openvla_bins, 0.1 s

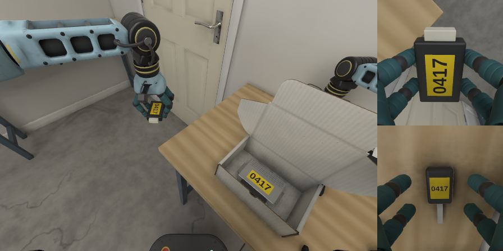R 484 -24 616, 0 64 77, 66 -58 48, 57, tips 19 -37 131, 19 36 131, -19 36 131, -19 -37 131. L -104 -50 493, -1 64 76, -100 -5 3, 42, tips 19 28 131, 19 -29 131, -19 -29 131, -19 29 131. Base. Head 0 50. Camera 496, 0 -64 -77

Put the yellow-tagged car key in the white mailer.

127 131 131 128 128 128 110 128 129 128 128 127 128 128 127 128 128 129 128 128 128 128 128 128 128 61 128 128 128 128 128 128 128 128 128 128 128 128 128 128 128 128 128
